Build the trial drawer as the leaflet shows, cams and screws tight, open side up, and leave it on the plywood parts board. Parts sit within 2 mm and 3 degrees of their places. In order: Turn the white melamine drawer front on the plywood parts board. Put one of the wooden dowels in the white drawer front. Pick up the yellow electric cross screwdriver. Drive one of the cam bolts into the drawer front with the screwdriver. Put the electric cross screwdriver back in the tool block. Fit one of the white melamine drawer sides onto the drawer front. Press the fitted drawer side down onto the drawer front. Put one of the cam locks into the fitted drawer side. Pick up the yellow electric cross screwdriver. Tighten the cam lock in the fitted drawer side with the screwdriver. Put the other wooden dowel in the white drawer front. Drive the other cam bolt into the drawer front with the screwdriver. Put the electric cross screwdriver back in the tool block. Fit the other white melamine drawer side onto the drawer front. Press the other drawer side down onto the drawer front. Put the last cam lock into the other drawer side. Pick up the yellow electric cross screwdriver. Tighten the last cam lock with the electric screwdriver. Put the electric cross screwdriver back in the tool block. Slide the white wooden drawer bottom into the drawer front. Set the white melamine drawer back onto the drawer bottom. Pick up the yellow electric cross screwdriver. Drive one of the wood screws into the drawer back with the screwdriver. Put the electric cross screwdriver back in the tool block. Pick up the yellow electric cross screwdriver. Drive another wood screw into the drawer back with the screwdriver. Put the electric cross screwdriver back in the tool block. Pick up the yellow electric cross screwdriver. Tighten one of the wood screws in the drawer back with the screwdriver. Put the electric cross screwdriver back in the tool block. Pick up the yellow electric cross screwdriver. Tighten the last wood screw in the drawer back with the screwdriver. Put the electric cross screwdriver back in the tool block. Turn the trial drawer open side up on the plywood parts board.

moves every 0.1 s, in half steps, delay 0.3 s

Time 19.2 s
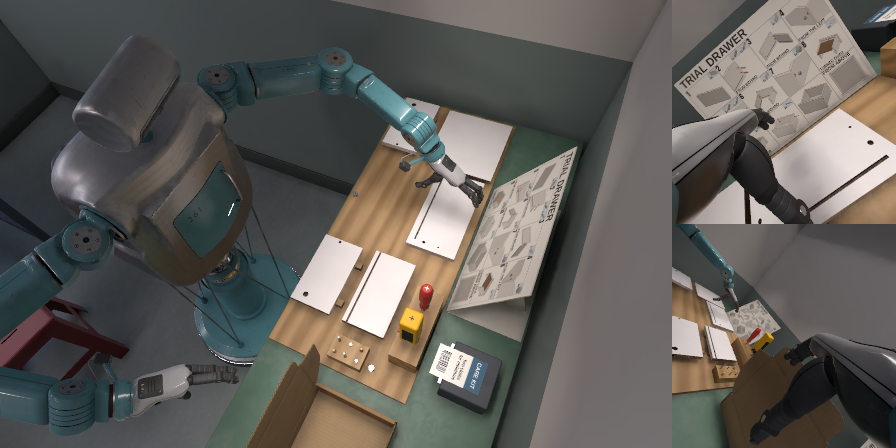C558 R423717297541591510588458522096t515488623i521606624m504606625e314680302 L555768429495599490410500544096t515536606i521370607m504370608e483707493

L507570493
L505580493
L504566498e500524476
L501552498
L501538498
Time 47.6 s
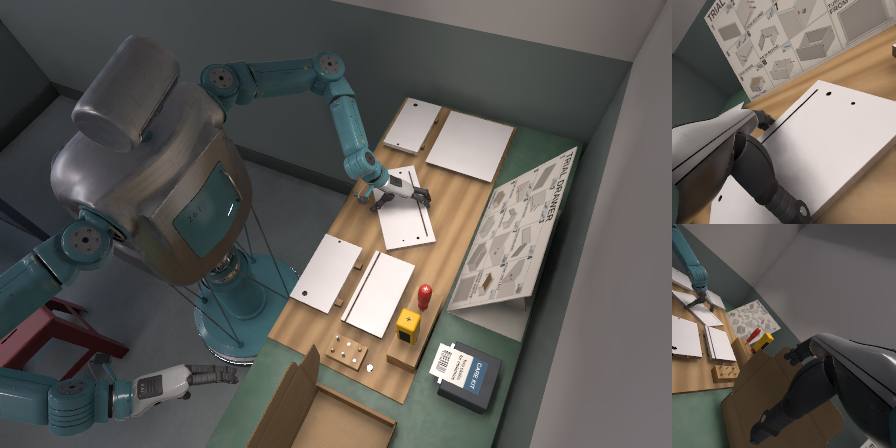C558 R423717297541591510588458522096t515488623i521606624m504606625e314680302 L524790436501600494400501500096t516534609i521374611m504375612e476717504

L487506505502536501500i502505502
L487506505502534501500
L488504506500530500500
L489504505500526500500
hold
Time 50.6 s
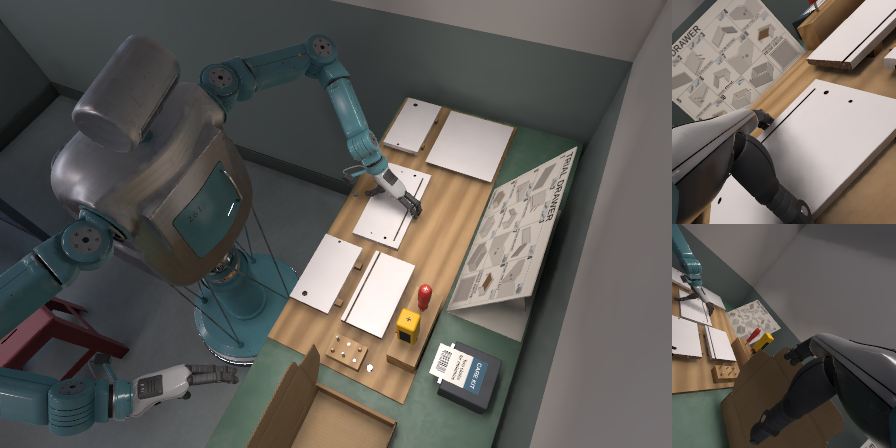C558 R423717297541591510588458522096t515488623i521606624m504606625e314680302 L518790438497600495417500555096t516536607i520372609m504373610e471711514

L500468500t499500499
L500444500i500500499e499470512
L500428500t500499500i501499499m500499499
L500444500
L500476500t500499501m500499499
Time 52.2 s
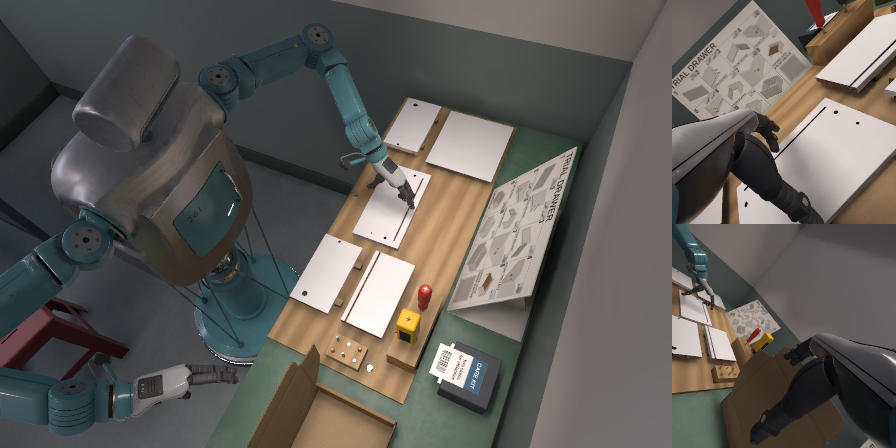C558 R423717297541591510588458522096t515488623i521606624m504606625e314680302 L518777438497600495417501556092t517522619i519388621m506441600e470705517

L496498485501504498500t500492501i499503501m500501498
L486496441503514495500t499486501i499507501
L476494399505524493500t500484501i500512501
L472492381504528491500t500487500i500512500
L472490381504528491500t500487500i500511500e543514415
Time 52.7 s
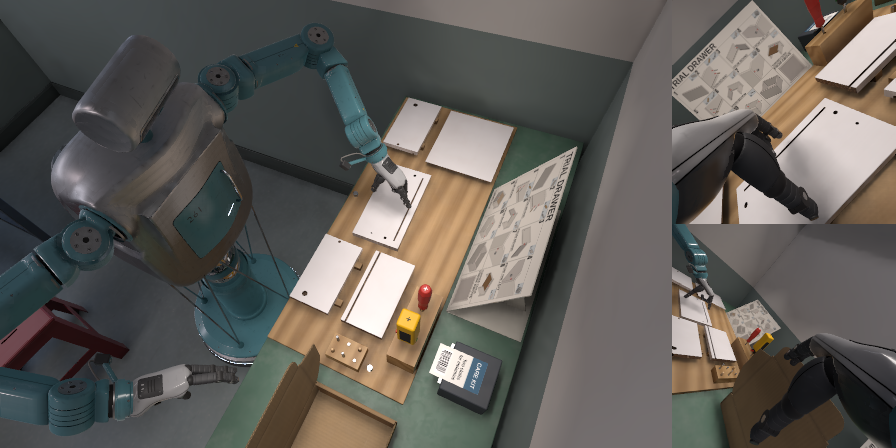C558 R423717297541591510588458522096t515488623i521606624m504606625e314680302 L517777437498600495417501557069t516511623i515397625m506456575e471705517

L469492382504528491500t500485500i500510500e540508410
L470492380504530491500t500485500i500512500
L470492380506530492500t500488500i500511500
L472492381504528491500t500491500i500511500
L470492383504528491500t500492500i500512500e513500396
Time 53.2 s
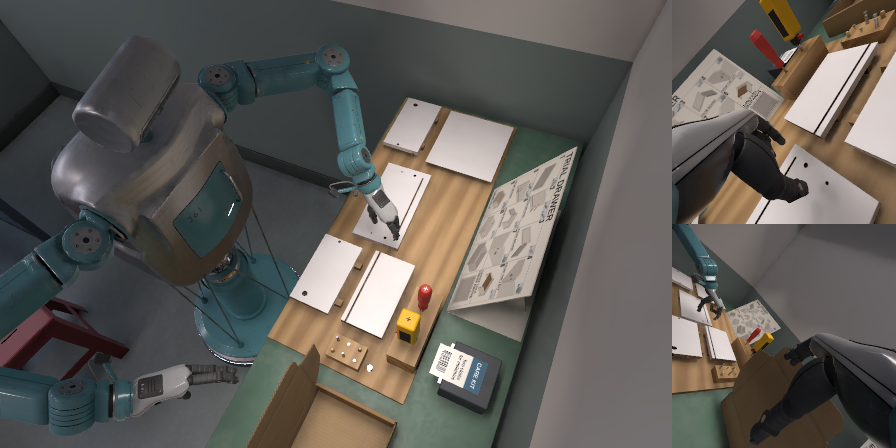C558 R423717297541591510588458522096t515488623i521606624m504606625e314680302 L511775408505600499434503575039t515489624i515414626m506456575e482709497

L469492385504528491500t500497499i500507499m500500499e506494391
L470492383504528491500t500502500i500502500m501500500e499494391
L470494383504528491500t500498500i500504500m501500500e489496391
L472492381504528491500t501487497i502514496m500500499e479494389
L470490383504528491500t500501500i500501500m499500500e469492389
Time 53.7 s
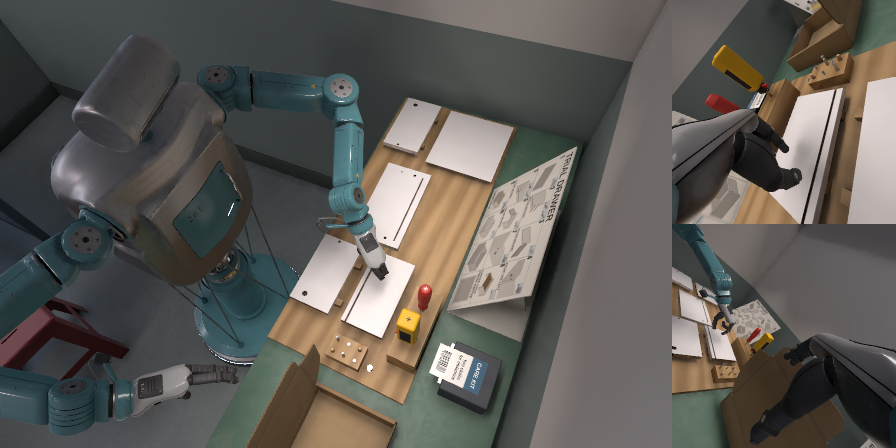C558 R423717297541591510588458522096t515488623i521606624m504606625e314680302 L503773376513599502456504590015t515474624i515431626m506457574e487710468

L470492383504528491500t500501500i499500500e459494389
L471492389503528492500t501488497i501512497m500500499e449496392
L475494401503524492500t500500501i499499501m500500501e441506404
L481494423500518493500t501488497i502512496m500500499e445514426
L491500461500510497500t499508502i499491502m500500501e468514462
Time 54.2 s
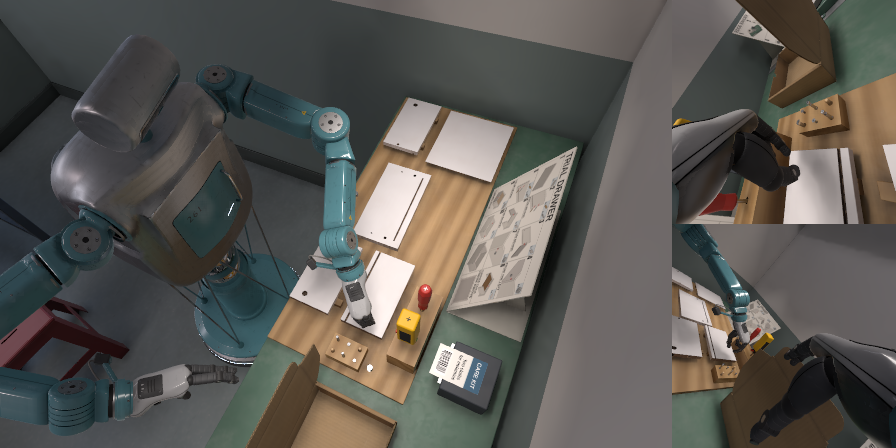C558 R423717297541591510588458522096t515488623i521606624m504606625e314680302 L496771345521598503481501598011t515472623i516435625m506457574e480708438

L500500490
hold
hold
L498526503
L497550505
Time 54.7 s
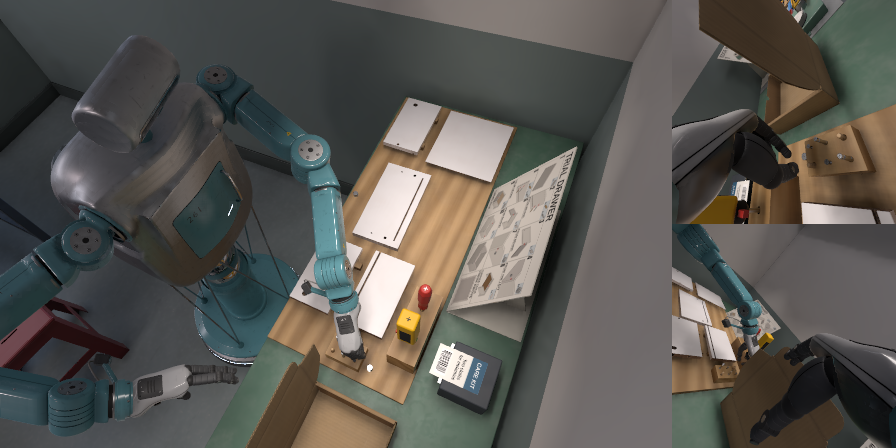C558 R423717297541591510588458522096t515488623i521606624m504606625e314680302 L492770329525597501495500600006t515468623i516439624m506457574e469710422

L497552505
L499536502
L500520500
hold
hold
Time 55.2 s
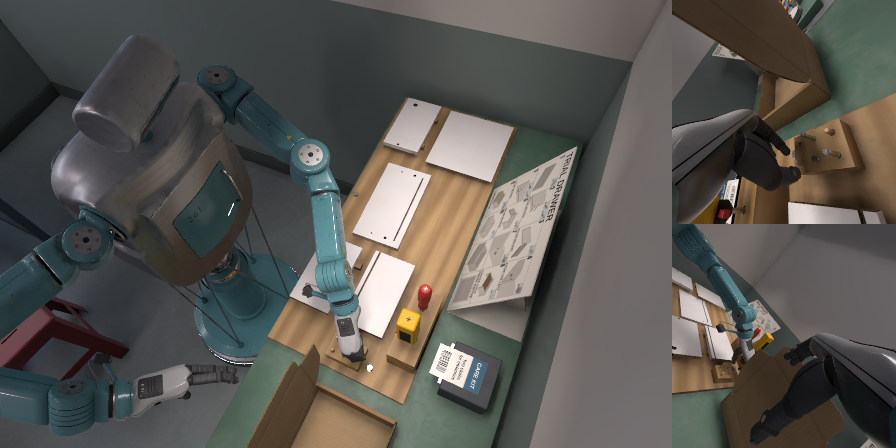C558 R423717297541591510588458522096t515488623i521606624m504606625e314680302 L491777329525597501495500600011t515472624i515435625m506457574e468714422

hold
hold
Lt500496500i500503500
L497500500t500495500i500504500
Lt500495500
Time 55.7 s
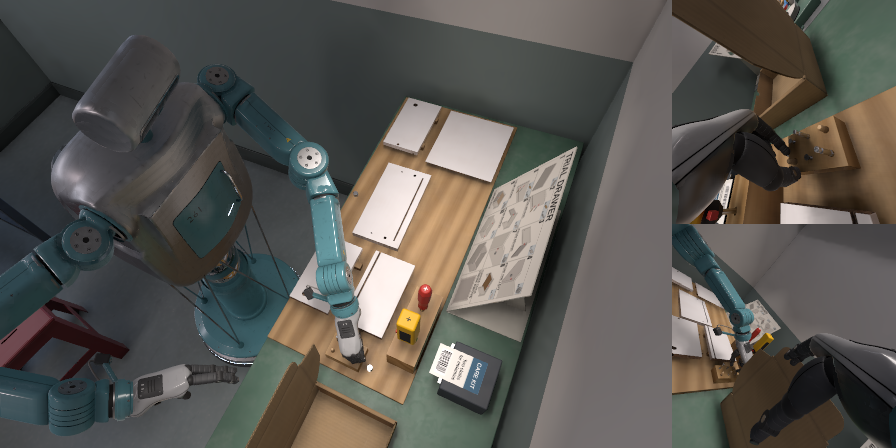C558 R423717297541591510588458522096t515488623i521606624m504606625e314680302 L491780329525597501495501600011t515472624i515435625m506457574e467716422

Lt500496500i500504500
Lt500495500i500504500
Li500504500
Lt501495500i501505500
Lt501495500i501505500
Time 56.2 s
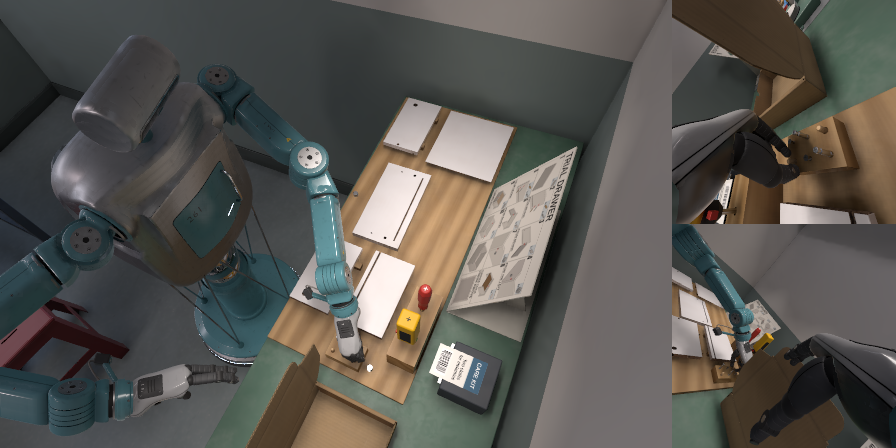C558 R423717297541591510588458522096t515488623i521606624m504606625e314680302 L491780329525597501495500600005t515468625i516439625m506457574e467716422

Lt501495500i501505500
Lt500497499i500503499m500500499
Lt500496498i500504498m500500497
hold
Lm500500497
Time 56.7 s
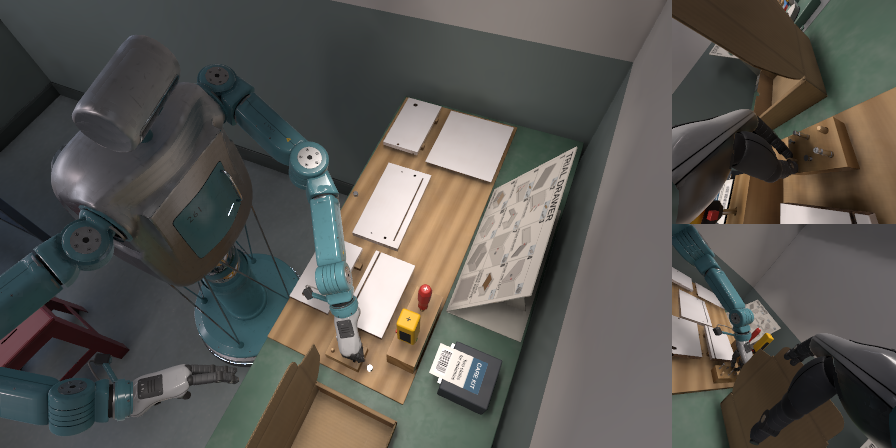C558 R423717297541591510588458522096t515488623i521606624m504606625e314680302 L491780329525597501495501600000t515463625i516443626m506457574e467716422

Lm500500497
hold
hold
hold
hold
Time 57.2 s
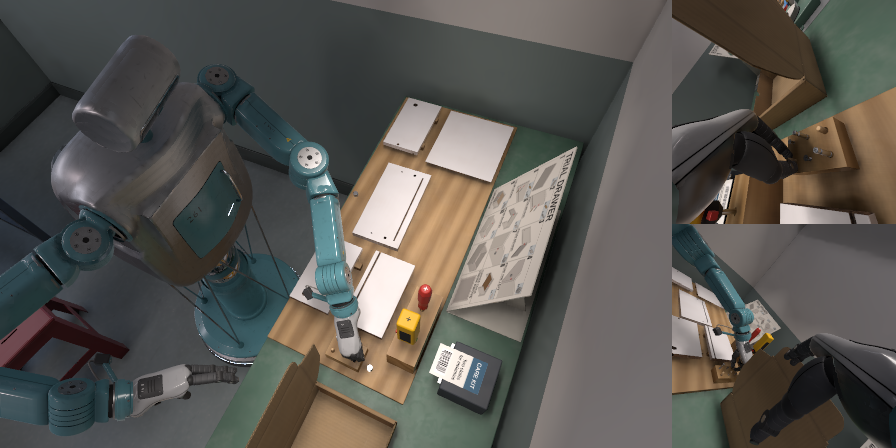C558 R423717297541591510588458522096t515488623i521606624m504606625e314680302 L491780329525597501495501600000t515463624i516444625m506456571e467716422

hold
L500494500
L500486500
L500482500
L502482501
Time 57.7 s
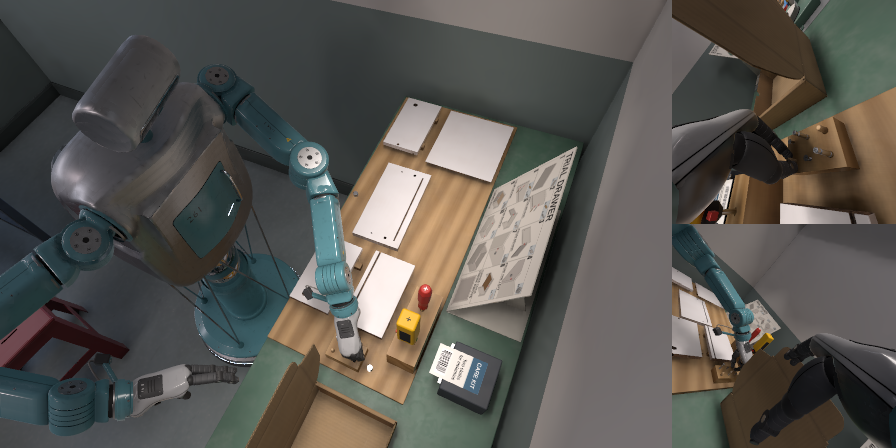C558 R423717297541591510588458522096t515488623i521606624m504606625e314680302 L491780329525597501495501600000t515463624i516444625m506456569e467716422

L501482498
L501484498
L498490499
hold
hold
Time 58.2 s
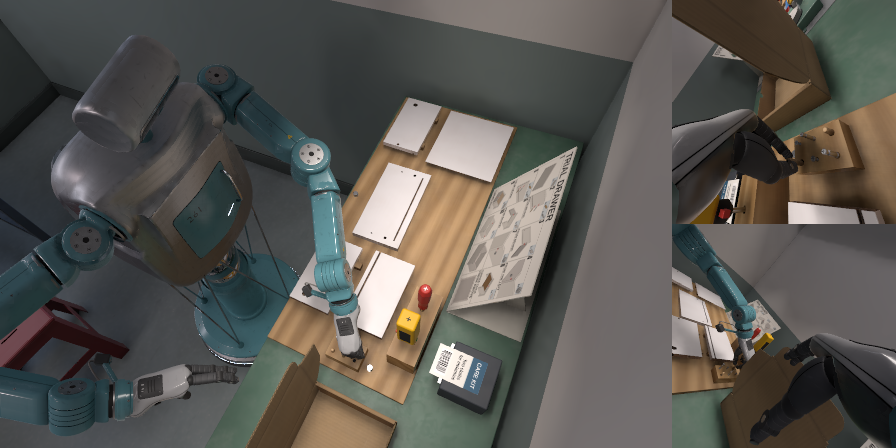C558 R423717297541591510588458522096t515488623i521606624m504606625e314680302 L491776329525597501495501600000t515463624i516444625m506456569e469714423

hold
L506466516
L513436534500498500500
L523448561500496500500e553466567
L528480584500496500500e554480583
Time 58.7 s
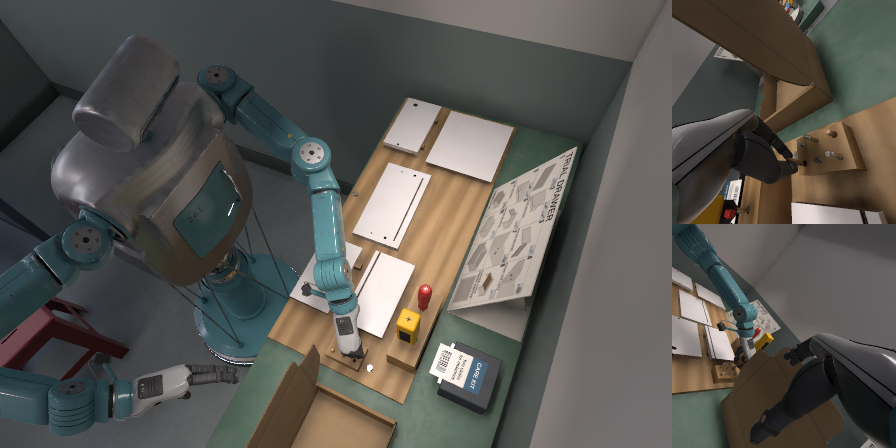C558 R423717297541591510588458522096t515488623i521606624m504606625e314680302 L491774330525597501495500600000t515463624i516444625m506456569e469713423

L533498595500494500500
L533502598502494501500
L533502598502494501500
L533502598502494501500
L535502596e518492592
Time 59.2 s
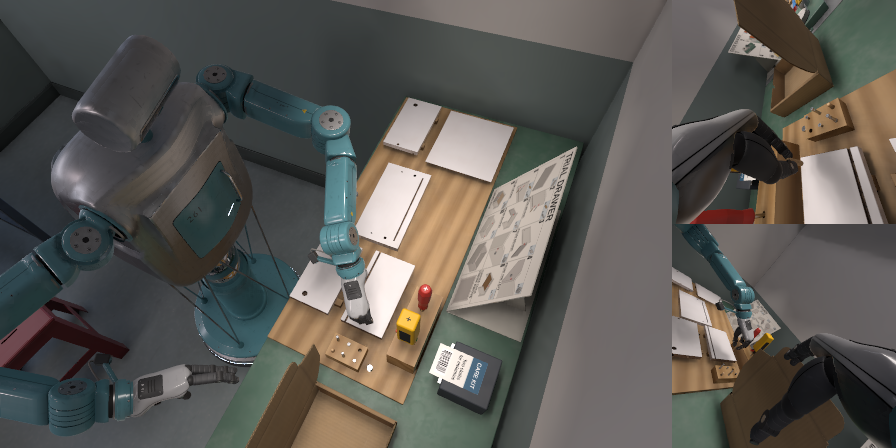C558 R423717297541591510588458522096t515488623i521606624m504606625e314680302 L498765349526597501491501600000t515463624i516444625m506456569e481707441

L533502595502496501500e512490590
L533502595500494500500e505492590
L532504596500494500500e499492588
L533504595502494501500
L533502595502494501500
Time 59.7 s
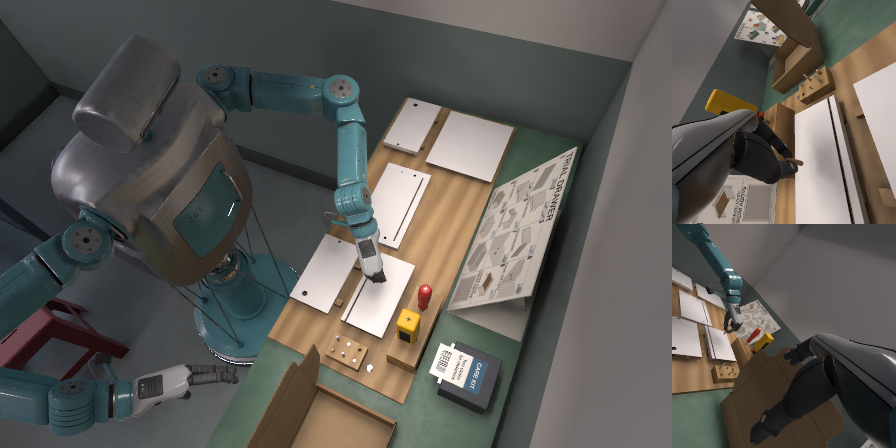C558 R423717297541591510588457522096t515488623i521606624m504606625e314680302 L507765375526597503487501599000t515463624i516444625m506456569e487706466

L533502595500494503500
L533502595499494502500
L533504595500494500500
L535504596
L533504595502496501500e472482566
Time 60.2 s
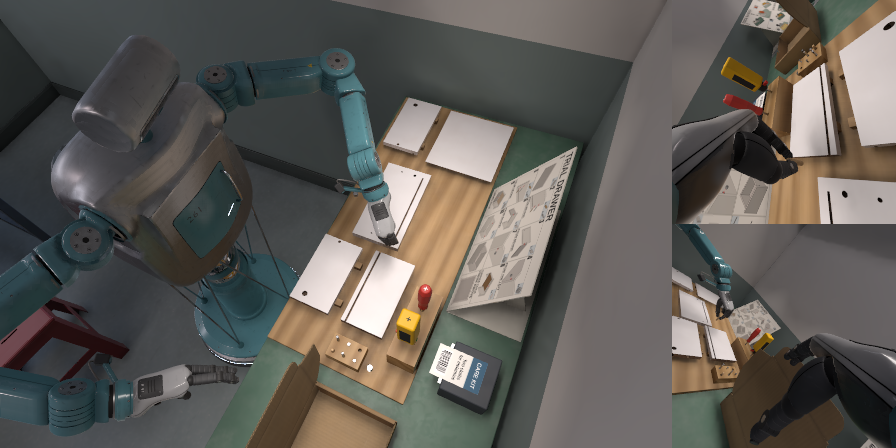C558 R423717297541591510588457522096t515488623i521606624m504606625e314680302 L515766400525597504481501598000t515463624i516444625m506456569e485705489

L533504595502494501500
L533502595500494500500
L533504595500494500500
L535504596502494501500
L535504596502494501500
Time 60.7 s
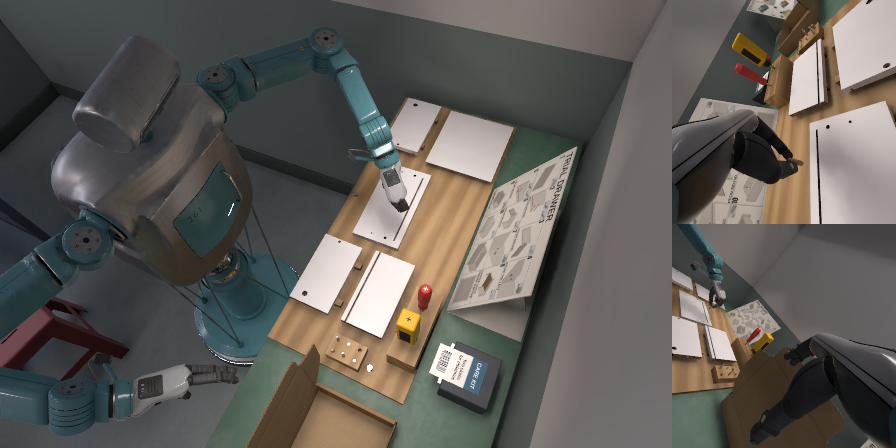C558 R423717297541591510588458522096t515488623i521606624m504606625e314680302 L524767426525597505477501597000t515463624i516444625m506456569e478702508

L533504595500494500500
L533506592500494500500
L528518581
L522534562500496500500
L513542534
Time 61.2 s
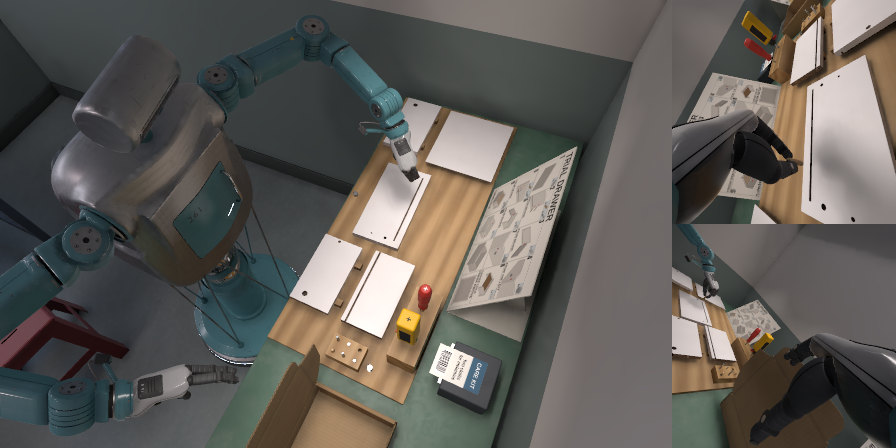C558 R423717297541591510588458522096t515488623i521606624m504606625e314680302 L533768452524597506471501596000t515463624i516444625m506456569e469700520

L505540513
L500524503
hold
hold
hold
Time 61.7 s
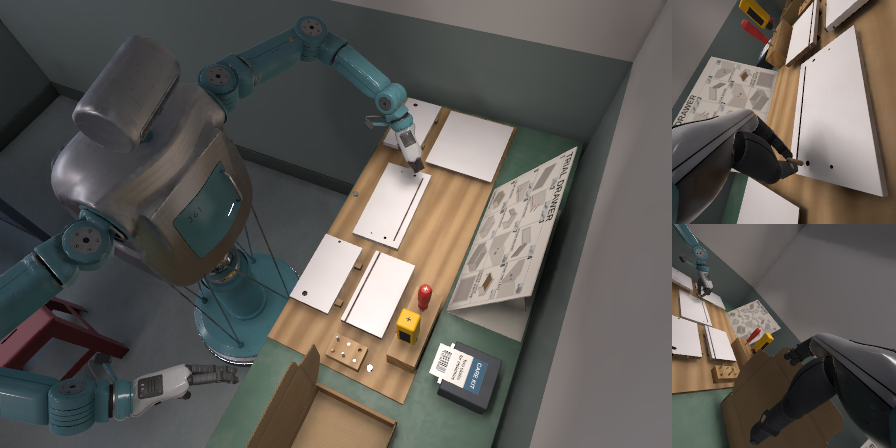C558 R423717297541591510588458522096t515488623i521606624m504606625e314680302 L537776463524597507469501595000t515463624i516444625m506456569e467702522

L498506499498500503500t501497499m500500499
L497510500495500507500
L497508500
L500506500
L503504500
L504502498
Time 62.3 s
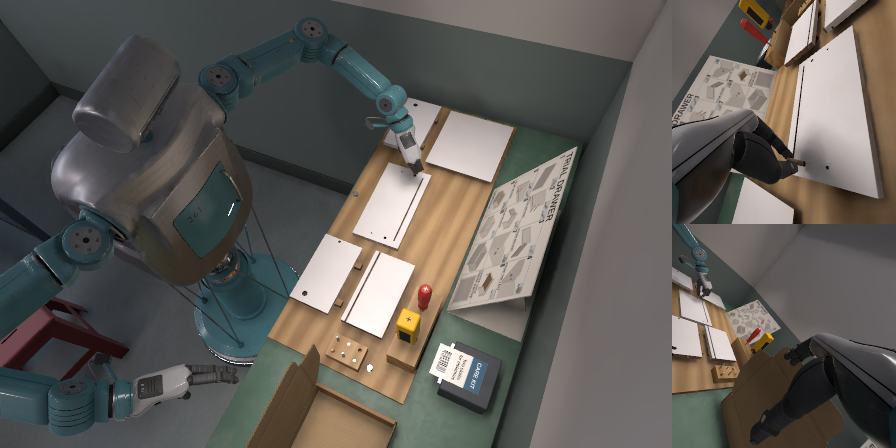C558 R423717297541591510588458522096t515488623i521606624m504606625e314680302 L536778463522597505469502595000t515463624i516444625m506456569e467703522

L504502498e506494495
hold
L501502498
L501504498
L501504498
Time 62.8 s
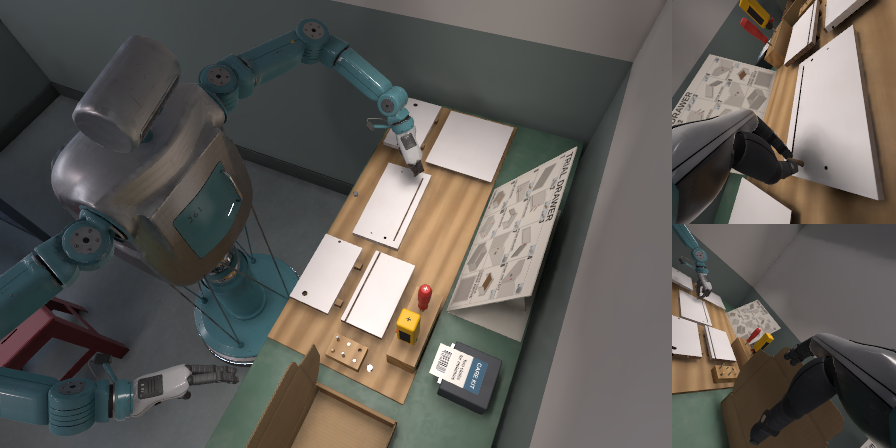C558 R423717297541591510588458522096t515488623i521606624m504606625e314680302 L537779463521598505469502595000t515463624i516444625m506456569e468703521

hold
L499502502
L499504502
hold
hold
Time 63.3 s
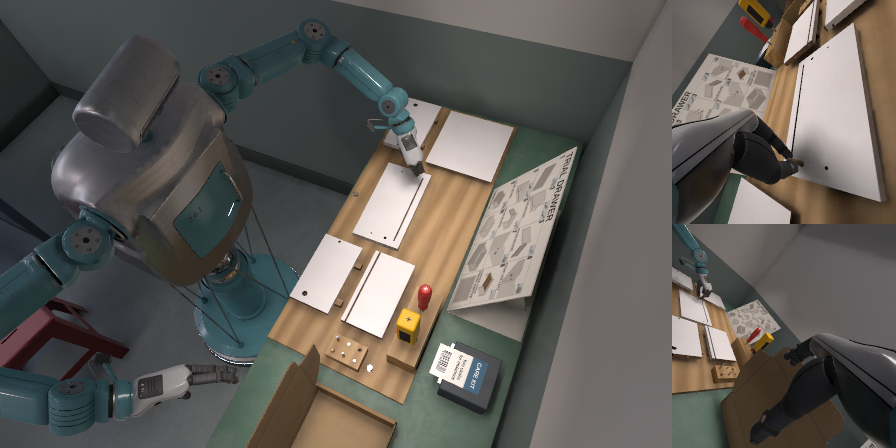C558 R423717297541591510588458522096t515488623i521606624m504606625e314680302 L537780462521598505469502595000t515463624i516444625m506456569e468703520

hold
Lt500498500i500501500
Lt499500500i500499500
Lt500501500
Lt500502500i500498500
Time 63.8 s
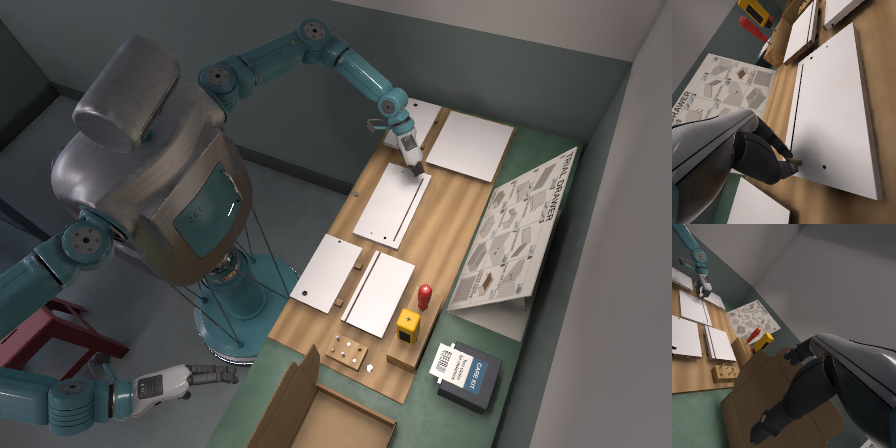C558 R423717297541591510588458522096t515488623i521606624m504606625e314680302 L537780462521598505469502595000t515463624i516444625m506456569e468703520

Lt500502500i500498500
Lt500503500i499497500
Lt500507500i499492500m500500502
Li499492500m500501503
Lm500501504
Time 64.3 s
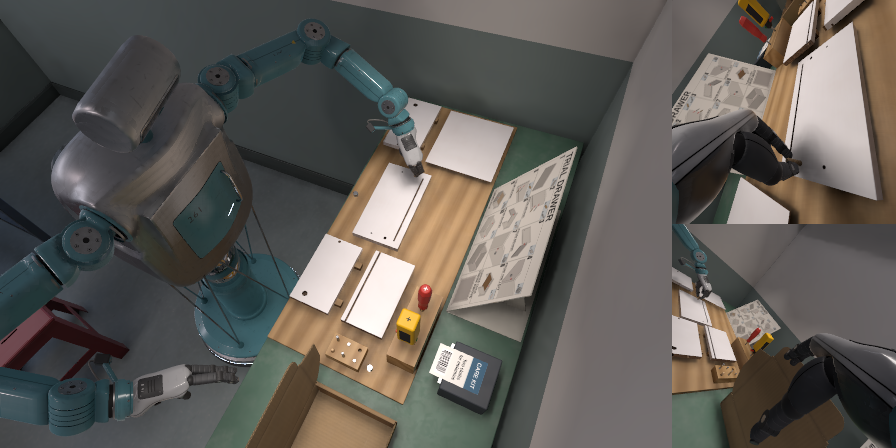C558 R423717297541591510588458522096t515488623i521606624m504606625e314680302 L537780462521598505469502595001t515466625i516443625m506456569e468703520

hold
Lm500500502
Lm500499502
hold
hold
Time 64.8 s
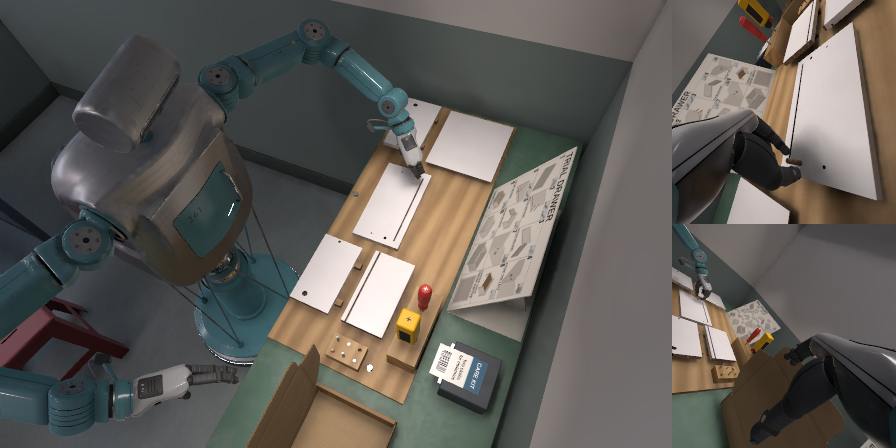C558 R423717297541591510588458522096t515488623i521606624m504606625e314680302 L537780462521598505469502595012t515472624i515434625m506457573e468703520

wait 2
L500492500
L500482500
L500472500501510506500
L502464501501528513500
L504458501499542519500
L506458499500548520500
L502466497500538517500
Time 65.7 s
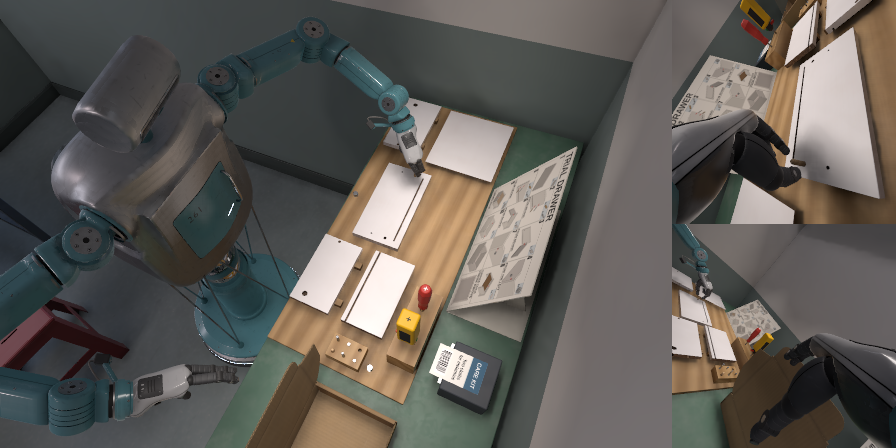C558 R423717297541591510588458522096t515488623i521606624m504606625e314680302 L537777463520598505472501596013t515473624i515434625m506456574e468702521

L500482497499518509500
hold
hold
hold
hold
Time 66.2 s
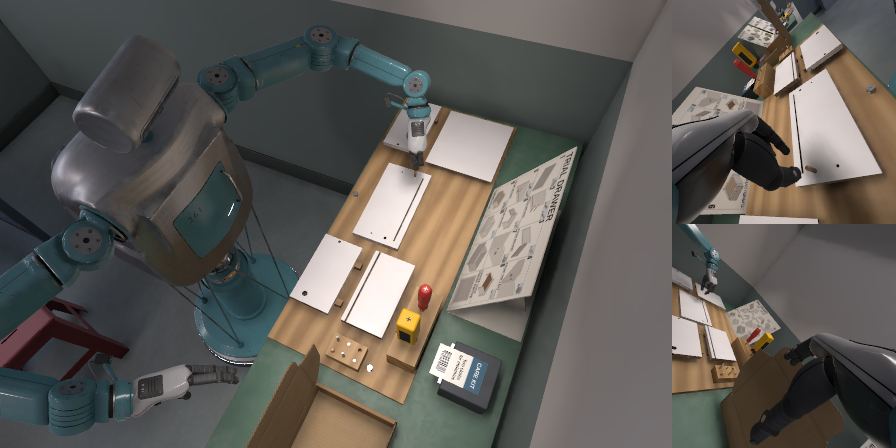C558 R423717297541591510588458522096t515488623i521606624m504606625e314680302 L537768462507600499503500600013t515473624i515434625m506456574e474703513

hold
Lt500504501i500494501m499500504
Lt500516502i501482502m499498520
Lt500530501i504470501m498477542
Lt500534498i506468498m498445546
Lt500526496i506478497m500445532
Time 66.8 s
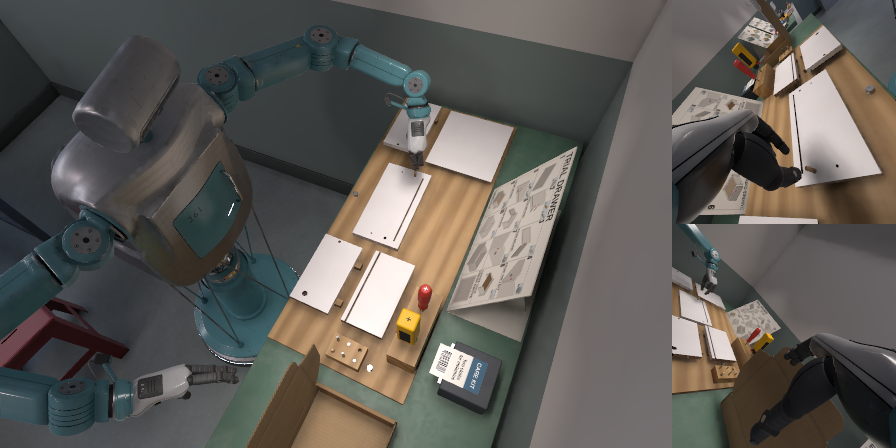C558 R423717297541591510588458522096t515488623i521606624m504606625e314680302 L537768462507600499503500600016t515474625i515431626m506457576e474703513

Li506488498m502460510
Lm502481500
hold
hold
L502504501t500496501i500502500m500500499
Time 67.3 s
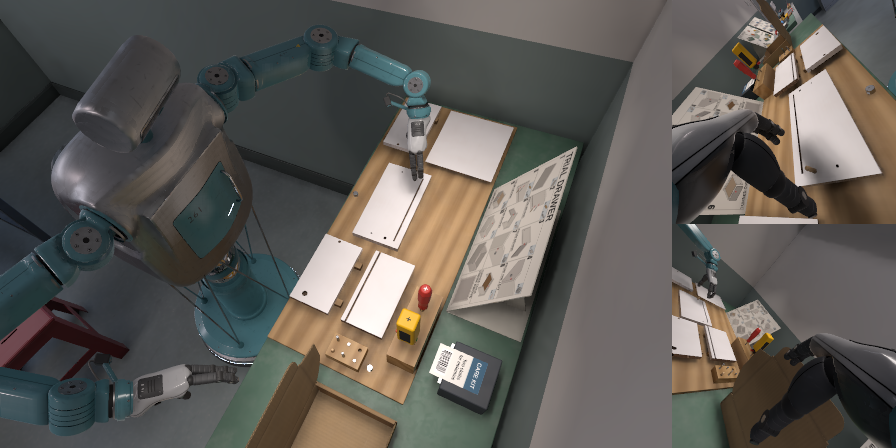C558 R423717297541591510588458522096t515488623i521606624m504606625e314680302 L537768462507600500503500600096t515511623i523394624m505400626e474703513

L502510501t500490502i500506501m500504500
L500508500i500505501
Lt500492501i500501499m501505500
Lt500495500i500497498m501505500
Li500496498
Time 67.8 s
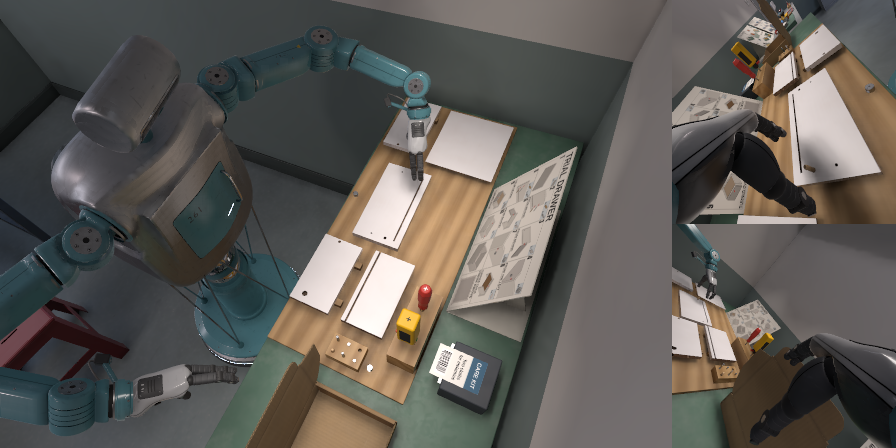C558 R423717297541591510588458522096t515488623i521606624m504606625e314680302 L537769462507600500503500600092t515506624i524402627m506397625e475704512

Lt500496500i500493498m500505500
Lt500496500i500491498m500505500
Lt500496500m500505500
Lt500496500m500505500
Lt500496500m500505500
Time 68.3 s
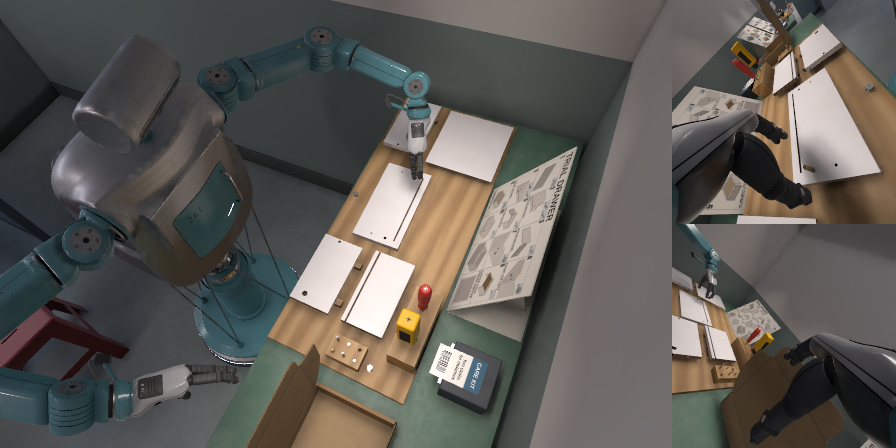C558 R423717297541591510588458522096t515488623i521606624m504606625e314680302 L537769462507600500503500600081t515499625i523403627m507403625e475704512

Lt500496500m500505500
Lt500496500m500505500
Lt500496500m500505500
Lm500505500
Lt500497500m500505500
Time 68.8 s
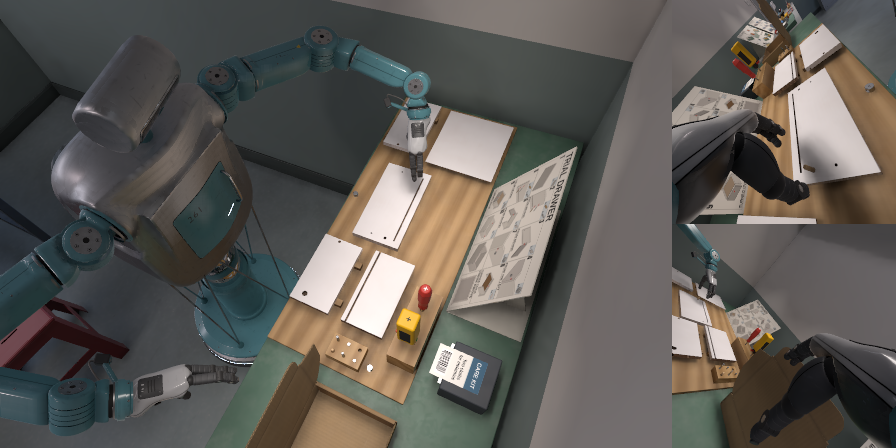C558 R423717297541591510588458522096t515488623i521606624m504606625e314680302 L537769462507600500503500600075t515493625i523396625m507411625e475704512

Lt500497500m500505500
Lt500497500m500505500
Lt500497500m500505500
Lt500497500m500505500
Lm500505500
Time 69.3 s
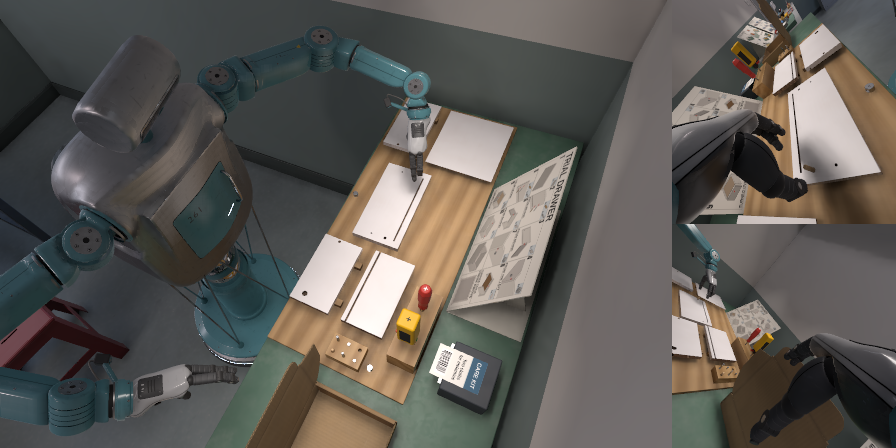C558 R423717297541591510588458522096t515488623i521606624m504606625e314680302 L537769462507600500503500600066t515489625i523396625m507418625e475704512

Lt500498500m500505500
Lt500498500m500505500
Lt500498500m500505500
Lt500497500m500505500
Lm500505500
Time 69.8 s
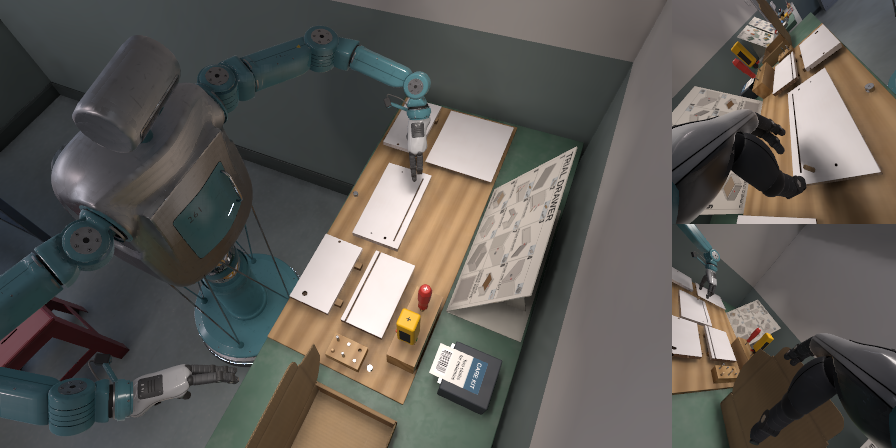C558 R423717297541591510588458522096t515488623i521606624m504606625e314680302 L537769462507600500503500600059t515485625i523396625m507426625e475704512

Lt500497500m500505500
Lm500505500
Lt500497500m500505500
L500502500t500497500m500505500
L500510500t500497500m500505500
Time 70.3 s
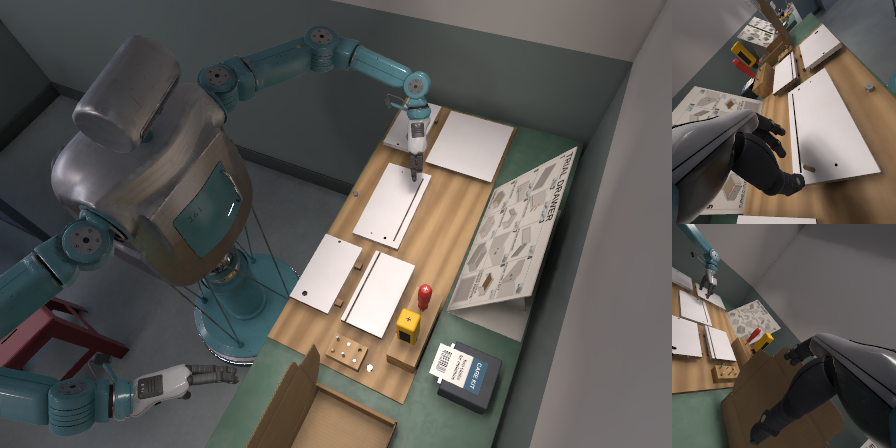C558 R423717297541591510588458522096t515488623i521606624m504606625e314680302 L537769462507600500503500600052t515482625i523396625m507433625e475704512

L500518500t500497500m500505500
Lt500497500m500505500
Lt500497500m500506500
L500500500t500497500m500506500
Lt500496500m500506500
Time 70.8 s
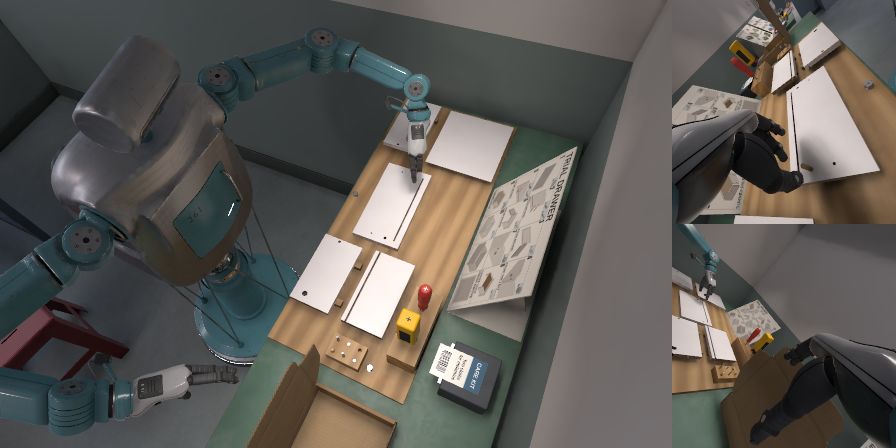C558 R423717297541591510588458522096t515488623i521606624m504606625e314680302 L537772462507600500503500600045t515478625i523396625m507441626e475705512

hold
Lt500496500
Lt500496500
Lt500496500
Lt500496500
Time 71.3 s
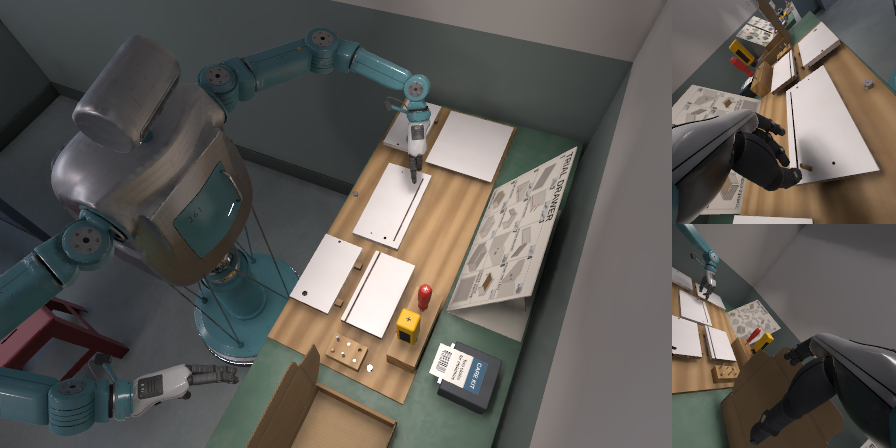C558 R423717297541591510588458522096t515488623i521606624m504606625e314680302 L537772462507600500503500600036t515474625i523396625m507449626e475705512

Lt500496500
hold
Lt500496500
Lt500496500
Lt500496500
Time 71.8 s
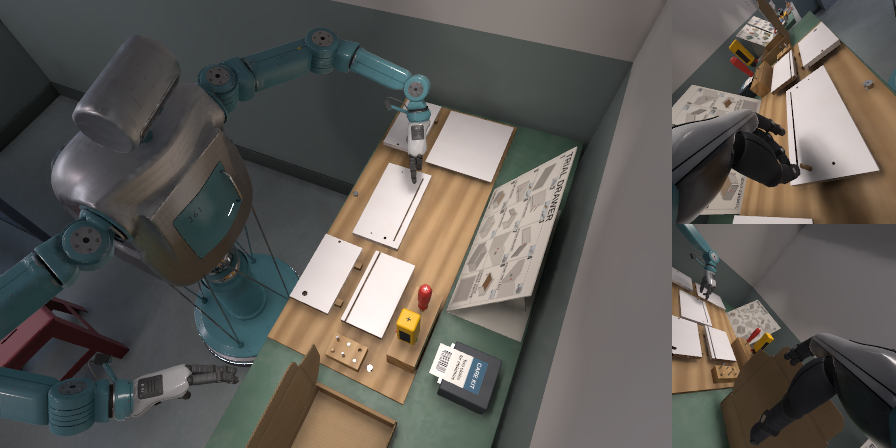C558 R423717297541591510588458522096t515488623i521606624m504606625e314680302 L537772462507600500503500600030t515468625i523396625m507449626e475705512

Lt500496500
Lt500496500
Lt500496500
Lt500496500
Lt500498499i500503501m500501499
